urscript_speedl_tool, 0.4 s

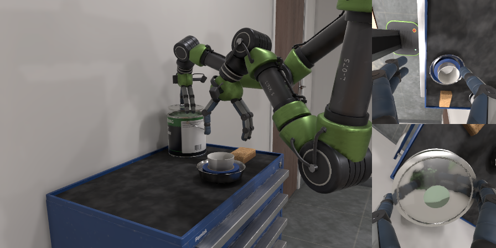R -6 210 1285, 2 100 -9, 19 -9 -98, 126, tips 0 -84 140, 12 84 141, -12 83 141. L 103 208 884, 0 100 0, -82 0 57, 100, tips 0 59 145, 12 -58 146, -12 -58 147. Camera 382, -1 20 98, 100 3 0

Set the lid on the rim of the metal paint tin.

speedl(in_tool([0.001, -0.004, 0.043, 0.00, 0.00, 0.00]), a=5) # right
rq_move(0) # right
set_thumb([0.000, 0.000, 0.000]) # right
set_index([0.000, 0.000, 0.000]) # right
set_middle([0.000, 0.000, 0.000]) # right
speedl(in_tool([0.000, 0.000, 0.000, 0.00, 0.00, 0.00]), a=5) # left
rq_move(53) # left
set_thumb([0.000, 0.000, 0.000]) # left
set_index([0.000, 0.000, 0.000]) # left
set_middle([0.000, 0.000, 0.000]) # left
